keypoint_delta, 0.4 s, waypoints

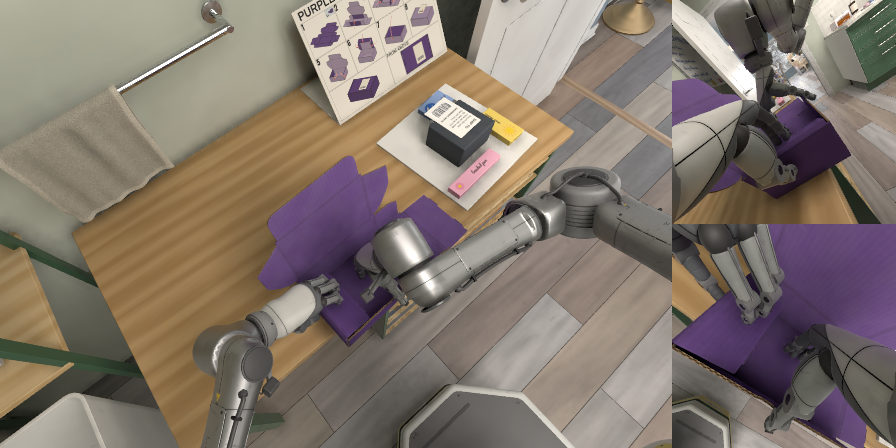R 27 784 236, 26 92 -29, -61 39 69, 104, tips 9 -8 133, 25 113 135, 7 113 135, -11 113 132. L -93 761 186, 26 94 23, -70 35 -62, 40, tips 14 -25 134, 25 -81 135, 7 -83 135, -11 -79 131. Base. Camera 1627, -8 89 44, 100 9 0

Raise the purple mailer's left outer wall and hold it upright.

R500513502505490493508501489t500502500i500500500m501506501 L506502505490501494486510490t499499499i500502499m500500500r500500500 B500500500
